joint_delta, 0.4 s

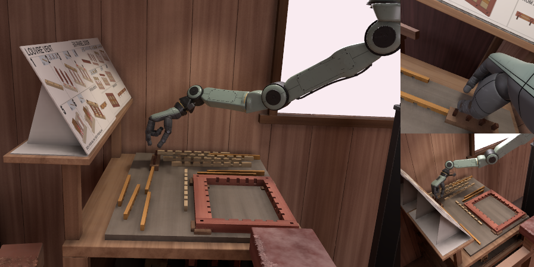R joints 32 50 40 38 -55 -33, 824 -292 134, 20 25 -95, 98 -11 18, 9, tips 20 36 149, 21 76 150, 8 52 90, -14 48 80. Torso joints 660. Base. Camera 764 1267 592, -8 -96 -26, -100 7 5

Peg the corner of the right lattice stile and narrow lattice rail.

R500497524491483515501t500500499i500499499m500500500r500500500 T453 B500500500
